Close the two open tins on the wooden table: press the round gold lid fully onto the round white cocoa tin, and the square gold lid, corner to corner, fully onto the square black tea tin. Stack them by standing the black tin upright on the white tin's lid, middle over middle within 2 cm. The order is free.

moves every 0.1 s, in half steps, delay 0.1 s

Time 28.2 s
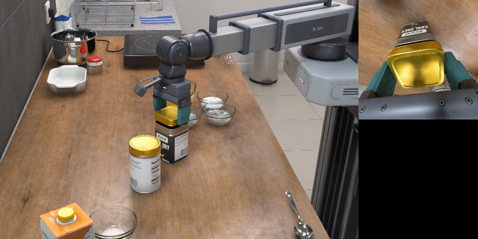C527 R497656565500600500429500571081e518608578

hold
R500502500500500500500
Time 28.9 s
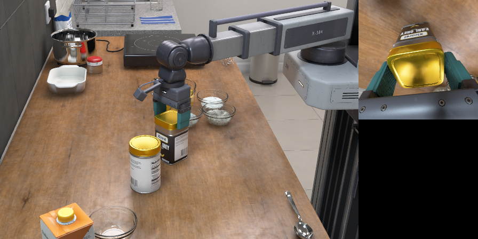C527 R497658565500600500429500571081e518609578

R500530500e500530500
R500526500e500524500
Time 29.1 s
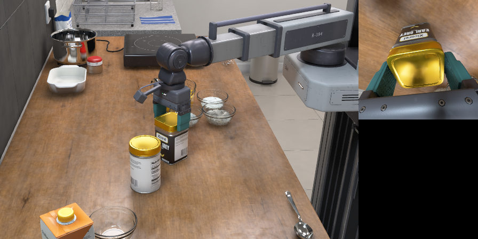C527 R497661565500600500429500571082e518612578

hold
hold
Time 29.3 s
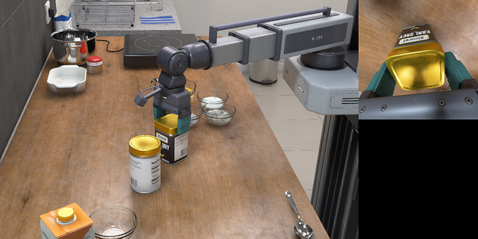C527 R497662565500600500429500571082e518614578

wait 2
R498498499
R498492499e500490500
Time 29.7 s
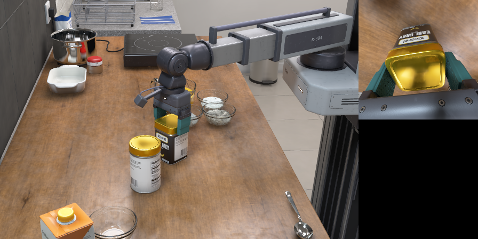C527 R497662565500600500429500571081e518614578

R498488499e500488500
hold
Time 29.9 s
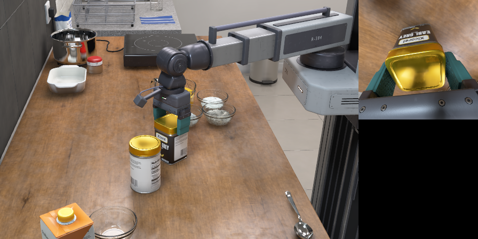C527 R497662564500600500429500571081e518613578

hold
hold
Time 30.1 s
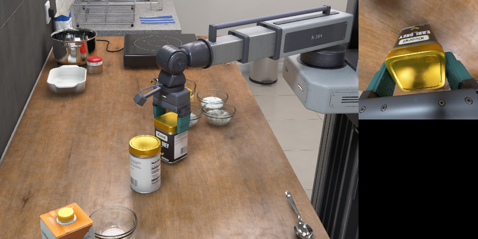C527 R497661564500600500429500571081e518612578

hold
hold
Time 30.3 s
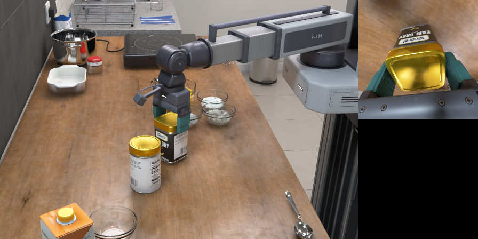C527 R497661564500600500429500571081e518612578

R500494500
R500484500e500484500
R502468501e500468500
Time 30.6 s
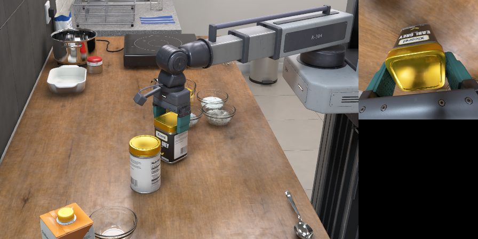C527 R497660564500600500429500571081e518611578

R502454501e502458501
R500440500e500452500
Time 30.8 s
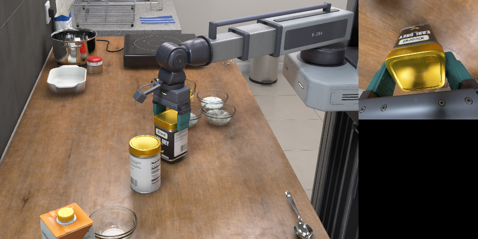C527 R497657564500600500429500571081e518607578

R500436500e500450500
R500436500e500452500
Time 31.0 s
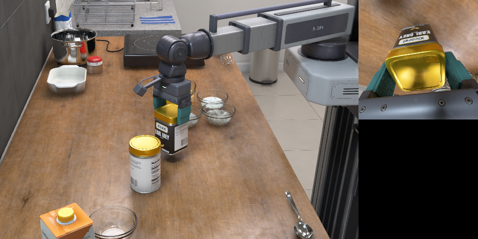C527 R497652564500600500429500571081e518602578

R500436500e500452500
R500438500e500452500
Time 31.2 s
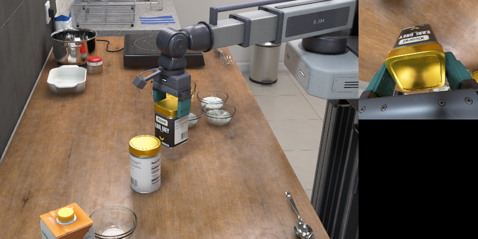C527 R497647564500600500429500571081e518597578

R500436500e500452500
R500438500e500452500
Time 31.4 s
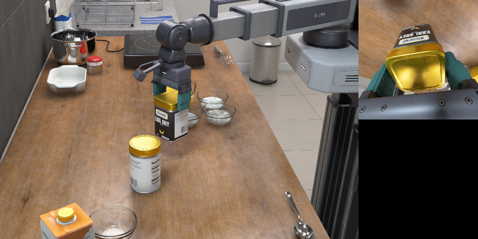C527 R497643564500600500429500571081e518594578

R500438500e500452500
R500438500e500452500
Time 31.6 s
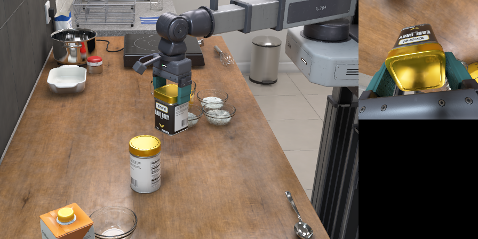C527 R497638564500600500429500571081e518589578

R500444500e500452500
R500454500e500456500
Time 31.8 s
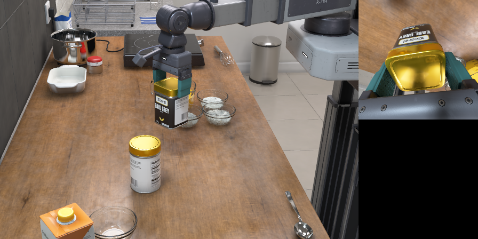C527 R497632564500600500429500571081e518582578

hold
R500492500
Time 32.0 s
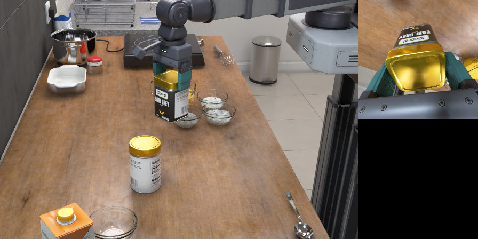C527 R497627564500600500429500571081e518578578

hold
hold
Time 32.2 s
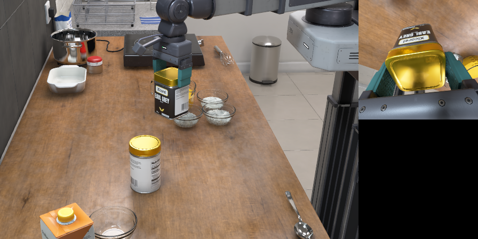C527 R497627564500600500429500571081e518578578

hold
R491500480
R481500458
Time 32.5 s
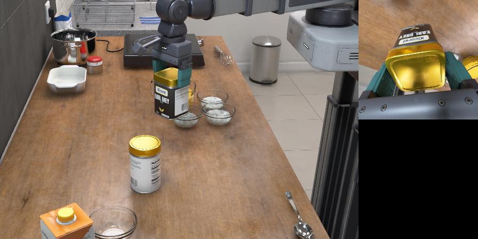C527 R497627564500600500429500571081e518578577

R469500432
R465500420
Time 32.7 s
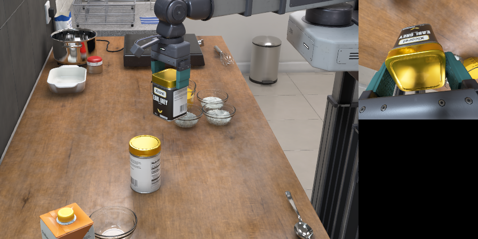C527 R496627561500600500429500571081e516578574

R462500413
R462500410
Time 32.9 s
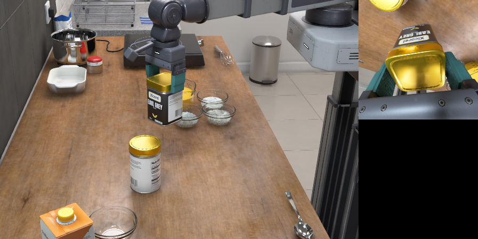C527 R491627551500600500429500571081e510578563

R460500412
R462500413
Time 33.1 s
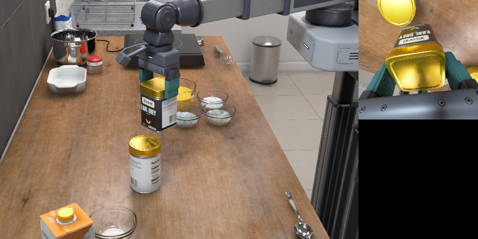C527 R487627542500600500429500571081e506578555

R466500425
R476500440
